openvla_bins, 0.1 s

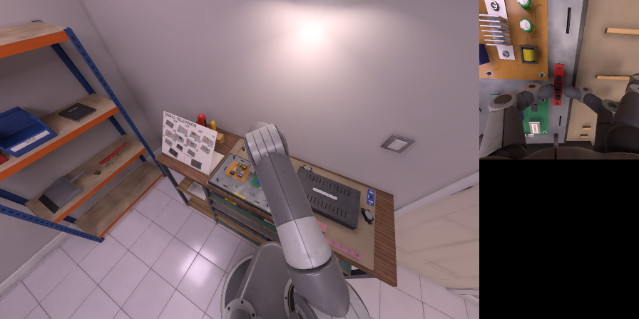R 107 48 1036, 1 59 81, 48 -71 51, 15, tips 0 -20 158, 30 125 157, 0 18 160, -30 124 158. Base. Head 28 52. Camera 1743, 0 -62 -79

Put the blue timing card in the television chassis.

134 124 120 128 130 131 59 128 122 128 128 128 128 128 134 128 128 128 128 128 128 128 128 128
